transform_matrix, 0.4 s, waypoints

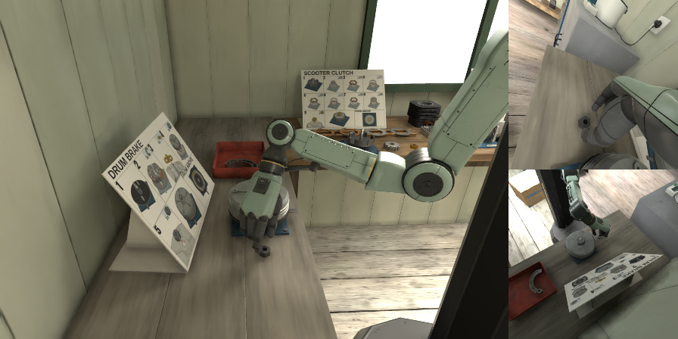R 518 -179 47, 0 0 -100, 71 71 0, 28, tips 20 24 149, 20 90 150, 8 52 89, -13 48 80. Camera 729 441 575, -25 -85 -45, -96 29 0
matrix: -0.707 0.707 0.001 0.518 0.707 0.707 0.002 -0.179 0.001 0.002 -1.000 0.047; gripper: 0.028; thumb: 0.020 0.024 0.149; index: 0.020 0.090 0.150; middle: 0.008 0.052 0.089; ring: -0.013 0.048 0.080

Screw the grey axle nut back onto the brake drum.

matrix: -0.703 0.711 0.001 0.518 0.711 0.703 0.001 -0.179 0.000 0.002 -1.000 0.026; gripper: 0.024; thumb: 0.020 0.025 0.148; index: 0.020 0.087 0.150; middle: 0.008 0.053 0.090
